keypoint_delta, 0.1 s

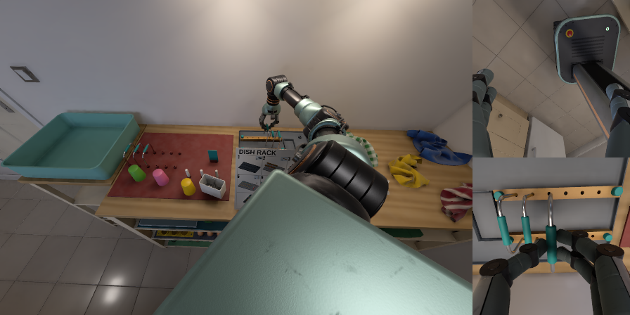R 171 580 684, -1 100 0, -100 -1 1, 7, tips 0 -12 146, 12 12 146, -12 12 147. L -238 734 -217, 6 100 -1, 75 -4 66, 126, tips 0 75 145, 12 -74 147, -12 -74 147. Base. Head -50 51. Camera 1602, 0 78 63, 100 0 0

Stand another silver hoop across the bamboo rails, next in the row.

R501514501492500500506500500t500511495i500492497m500492497 L501500500 B500500500 E500500
